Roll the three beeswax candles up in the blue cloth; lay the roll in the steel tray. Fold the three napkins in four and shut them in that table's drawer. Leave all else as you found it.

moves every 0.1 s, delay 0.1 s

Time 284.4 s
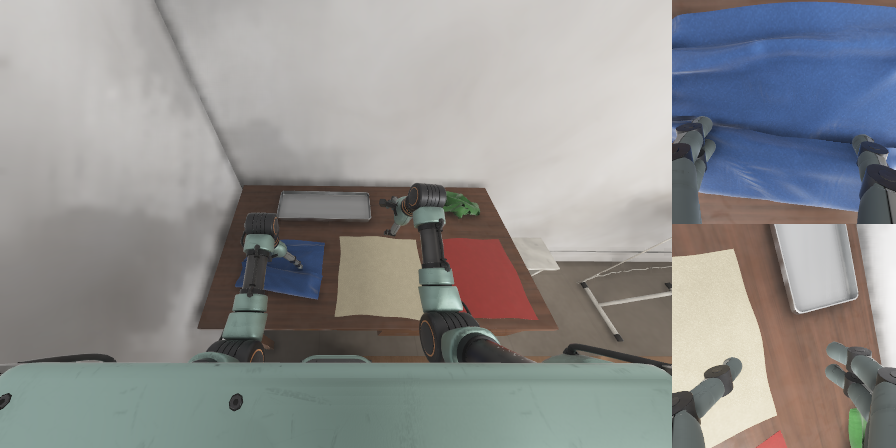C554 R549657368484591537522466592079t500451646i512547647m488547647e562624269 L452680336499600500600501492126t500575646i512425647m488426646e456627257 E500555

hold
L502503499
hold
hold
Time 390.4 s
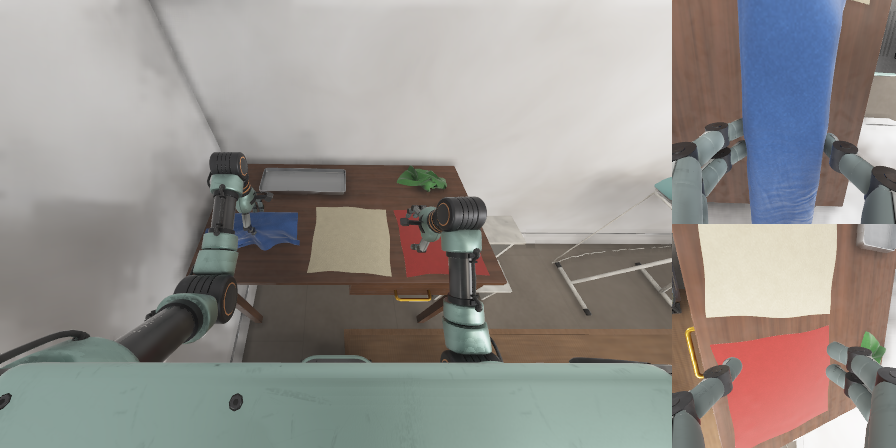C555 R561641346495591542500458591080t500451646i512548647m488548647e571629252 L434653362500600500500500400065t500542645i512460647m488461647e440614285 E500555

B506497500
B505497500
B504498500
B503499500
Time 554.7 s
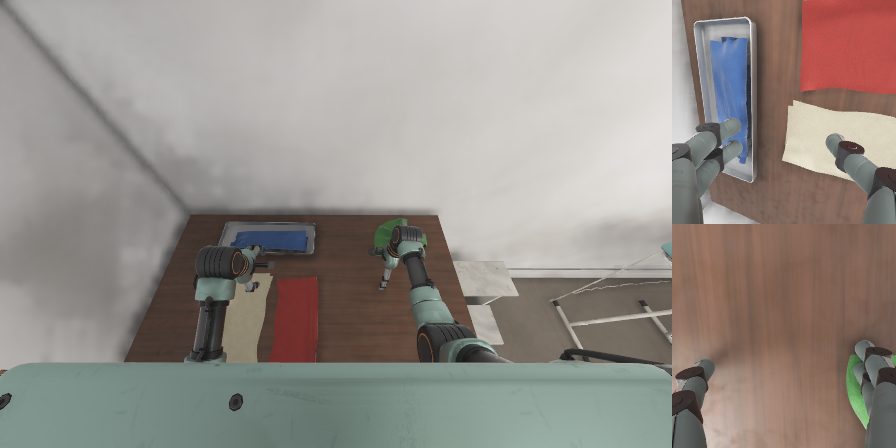C555 R543701337481598498500502600126t500425645i512574647m488575646e558626257 L439664323500594535499535406079t500549646i512452647m488452647e440629223 E500555

R504504479
R504503478m500492503
R504503478
R504504478
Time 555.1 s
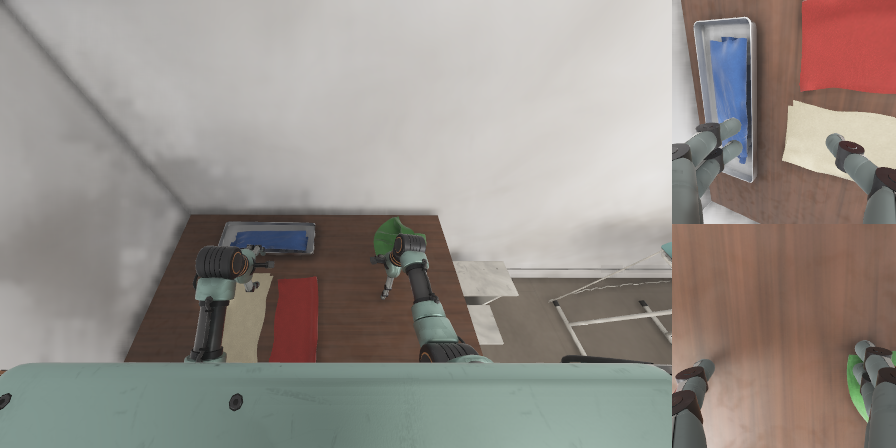C555 R544701328481598498499502600126t500425645i512574647m488574647e558628249 L439664323500594535499535406079t500549646i512452647m488452647e440629223 E500555

R504504478
R504504478
R504504479
R504504479m500492502
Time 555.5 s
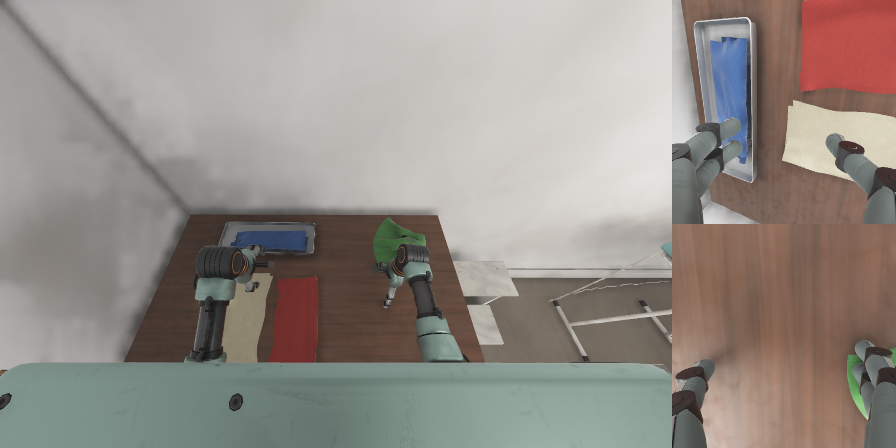C555 R545701321481598498499502600126t500425645i512574647m488574647e559629241 L439664323500594535499535406079t500549646i512452647m488452647e440629224 E500555

R504503479
R504503479
R503504480
R503504481m500494502
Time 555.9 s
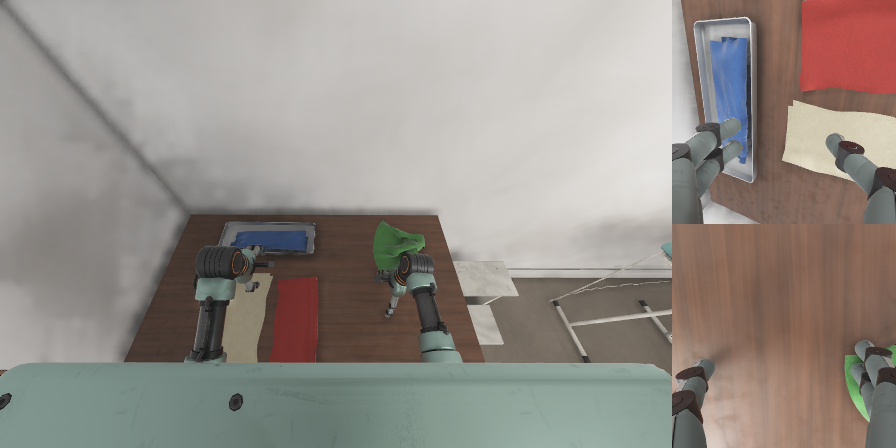C555 R546701314481598498500502600126t500425645i512574647m488572647e559630234 L439664323500594535499535406079t500549646i512452647m488452647e440629224 E500555

R503503481m500494502
R504503483m500495502
R504503484
R503504485
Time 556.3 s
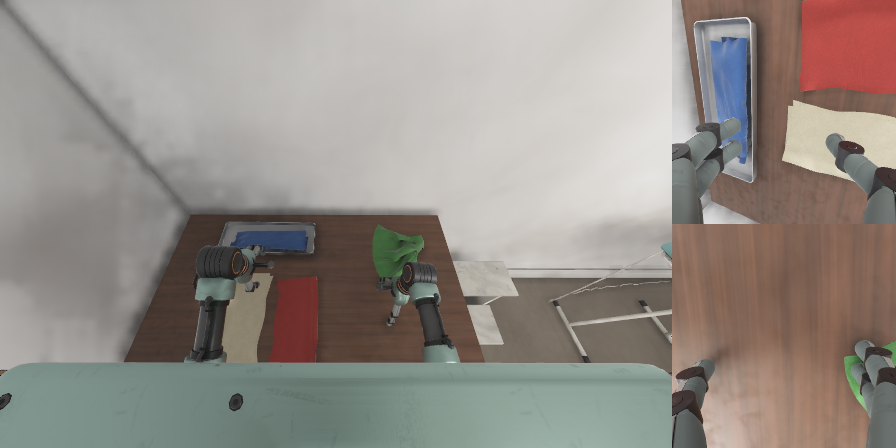C555 R546701307481598498500502600126t500425645i512574647m488573646e560629228 L439664323500594535499535406079t500549646i512452647m488452647e440629224 E500555

R503503485m500495503
R503503486
R503503487
R502503489
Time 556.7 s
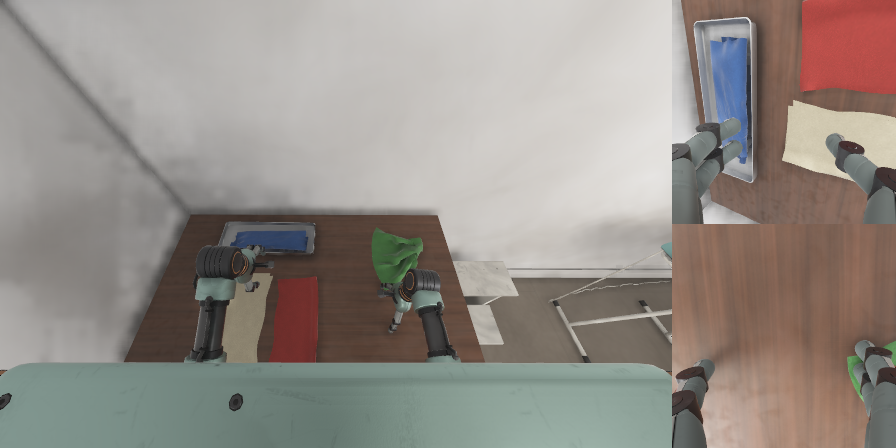C555 R547701302481598498500502600126t500425645i512574647m488575647e560629223 L439664323500594535499535406079t500549646i512452647m488452647e440629224 E500555

R502504492
Rm500492502
hold
hold
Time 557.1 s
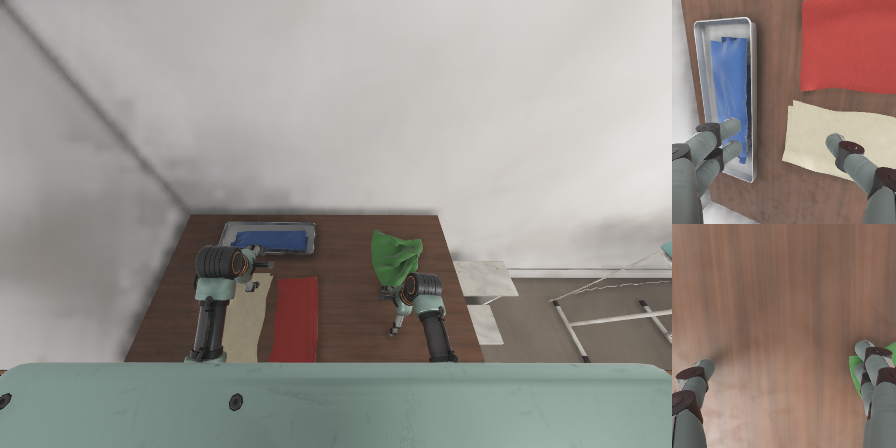C555 R547701301481598498500502600126t500425645i512574647m488575646e560628222 L439664323500594535499535406079t500549646i512452647m488452647e440629224 E500555

R502503497m500492503
B499499500
B490495500
Rm500492503 B477488500
B464481500
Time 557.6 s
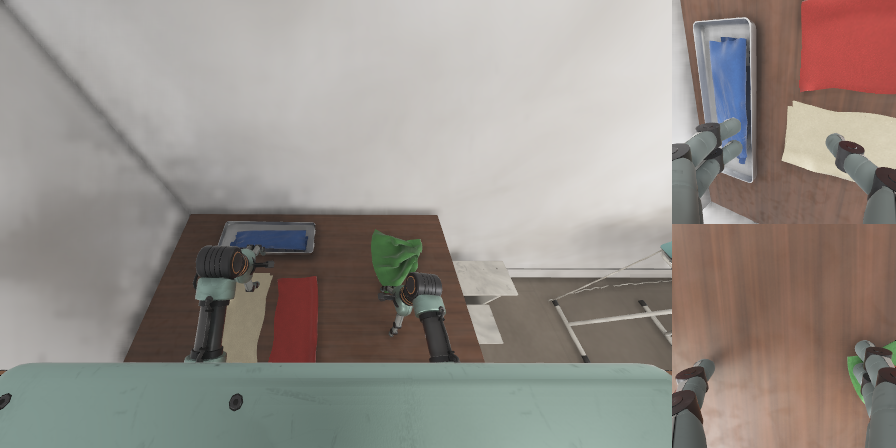C555 R548701300481598497499502600126t500425645i512574647m488574647e563628220 L440664322501594534499534406079t500549646i512452647m488452647e443629222 E500555

B453476498
B449474499
Rm500496501 B455476500
Rm500499500 L508504508 B464481501
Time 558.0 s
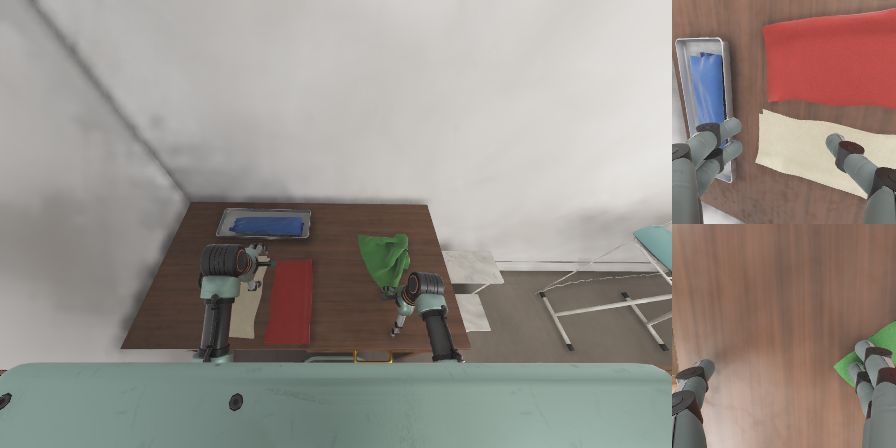C554 R550701305481598498500502600126t500425645i512574647m488570648e566630231 L443663327500594535499535406079t500549646i512452647m488452647e447630233 E500555

B478487501
Rm500498501 B492495500
hold
hold
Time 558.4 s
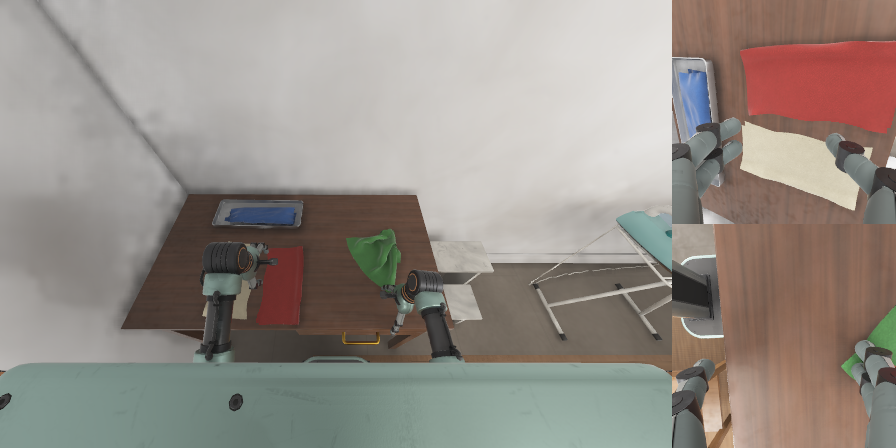C554 R549702304481598498500502600126t500425645i512574647m488573647e564630229 L441664327500594535499535406079t500549646i512452647m488452647e445630230 E500555

Rm500497501
hold
Rm500498501
hold
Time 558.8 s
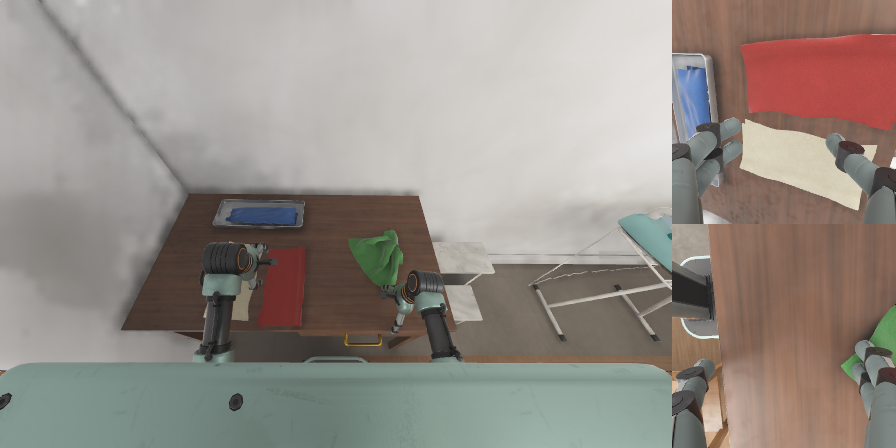C554 R550702304481598498500502600126t500425645i512574647m488573647e565629228 L442664326500594535499535406079t500549646i512452647m488452647e447630230 E500555

hold
hold
hold
R502501500500500500500 L503501500
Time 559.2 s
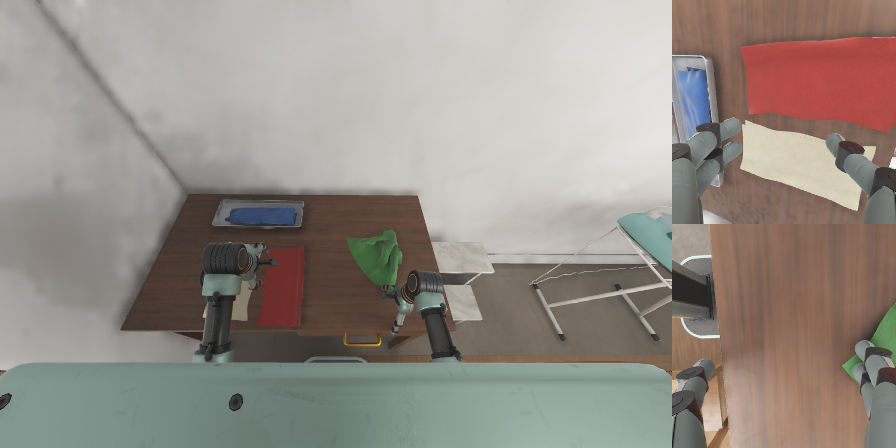C554 R550702304481598498500502600126t500425645i512574647m488574647e565629228 L442664326500594535499535406079t500549646i512452647m488452647e446630230 E500555

B494495500
Rm500498501 B482486500
B470475500
B462467500
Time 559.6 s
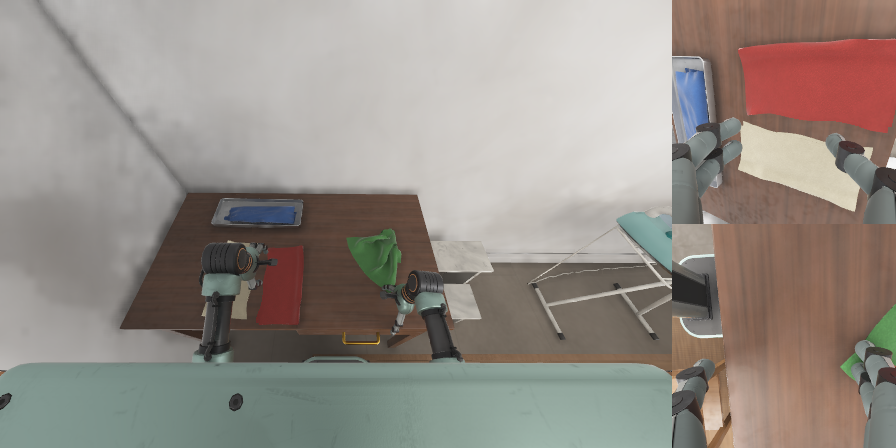C555 R550702303481598498500502600126t500425645i512574647m488574647e565630223 L441665325500594534499534406079t500549646i512452647m488452647e446630225 E500555

B460464501
L497501497 B464471500
B476483500
Rm500498500 L488507506 B490495500
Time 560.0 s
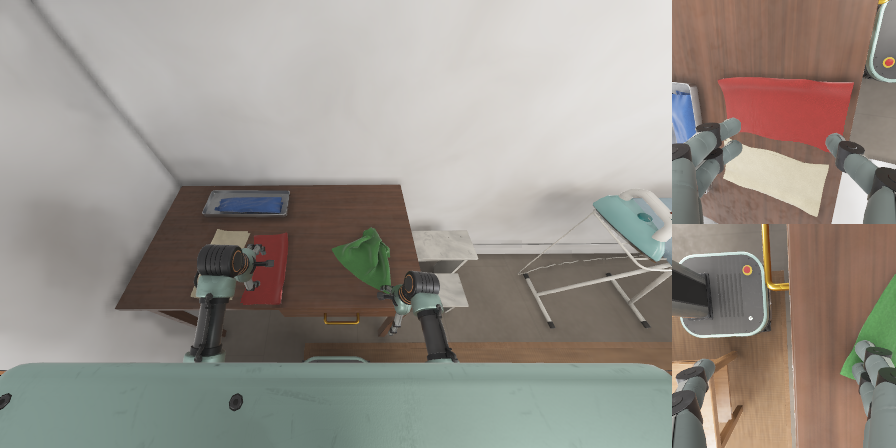C554 R542702305480598498499501600126t500425645i512574647m488573647e551630229 L434663327499593536499536407079t500549646i512452647m488452647e429630231 E500555

hold
hold
Rm500502499
Rm500503499
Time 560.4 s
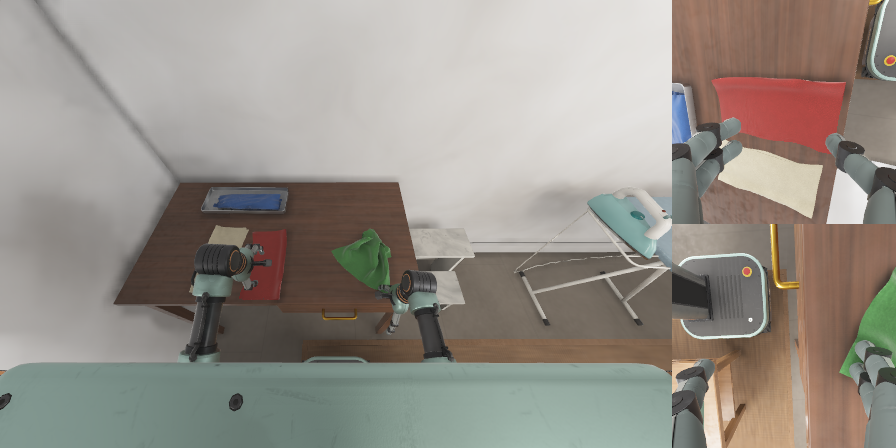C555 R544702303481598498500502600126t500425645i512574647m488572647e555630226 L436665326500594535499535406079t500549646i512452647m488452647e433630227 E500555

hold
hold
hold
hold
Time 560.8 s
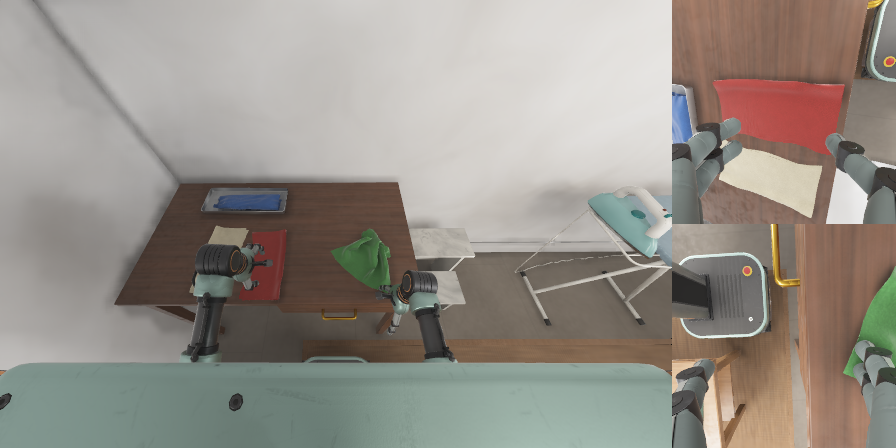C554 R543702304481598498500502600126t500425645i512574647m488575646e554630227 L436665326500594535499535406079t500549646i512452647m488452647e432630229 E500555

Rm500500501
Lt500503500i500497500m500497500
L502504501499501499500t500512500i500489500m500489500
L506507503498503498500t500518500i500481500m500481500
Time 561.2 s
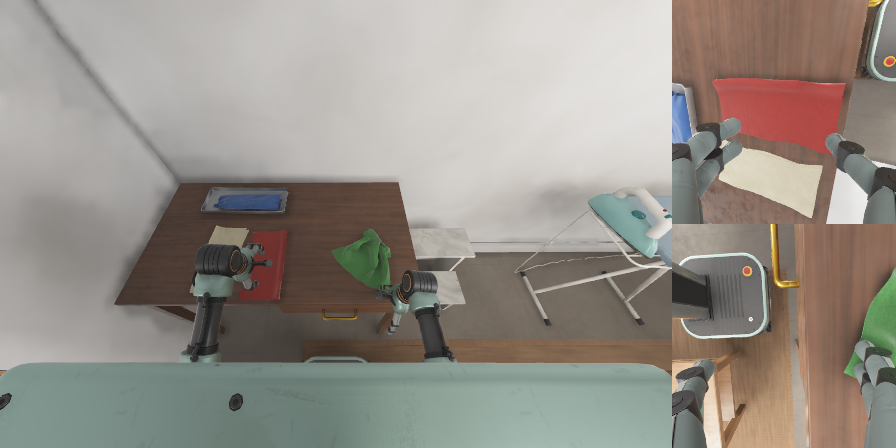C554 R543702304481598498500502600126t500425645i512574647m488575647e554630227 L436665326501594534499534406086t500552646i512449647m488449647e432630229 E500555

Rm500498500 L510509505497504497500t500523499i500479500m500478500
L512511506497504497500t500517499i500485500
Rm500498500 L514512507496505497500t500509500i500492500m500492500
R499501499 L515512507496506496500t500502500i500497500
